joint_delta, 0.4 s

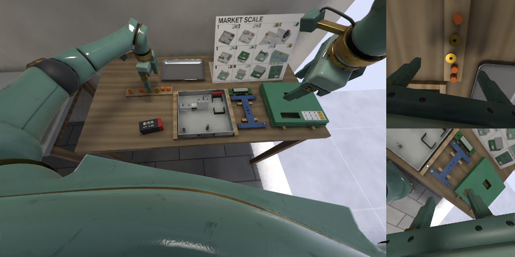R joints 101 54 -78 130 -137 116 -34, 425 -209 310, 34 0 -94, 88 -34 32, 62. L joints 72 36 -70 64 -144 105 86, 582 305 96, 1 1 -100, 100 7 1, 110. Torso joints 350. Base. Camera 123 12 565, 44 8 -90, 19 -98 0

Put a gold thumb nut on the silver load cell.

L471481515473486471571437
